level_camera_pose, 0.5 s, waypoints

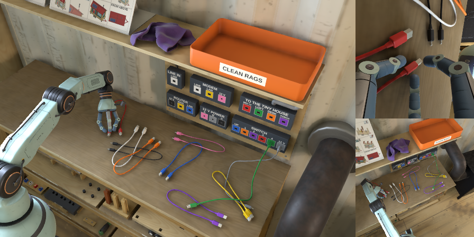R -340 1272 1232, 12 71 -69, -71 -43 -56, 33, tips 0 -25 147, 21 12 147, -22 12 147. Base. Camera 1298, 0 70 72, 100 0 0
R415818558512571431429457444033t500500500i500500500m500500500 B500500500

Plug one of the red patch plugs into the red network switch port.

R415819558512571431429458444011t500513500i490494500m511494500
